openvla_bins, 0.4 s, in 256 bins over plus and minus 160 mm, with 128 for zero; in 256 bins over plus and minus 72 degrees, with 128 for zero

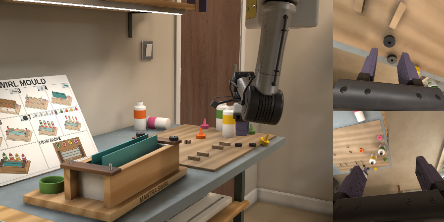R 134 -447 1934, 0 99 16, 52 -14 84, 94. L 267 70 1561, 0 99 16, 30 -16 94, 40. Base. Camera 388, 0 -99 -16

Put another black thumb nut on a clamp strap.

128 128 128 128 128 128 255 120 159 135 128 128 128 107 128 128 128
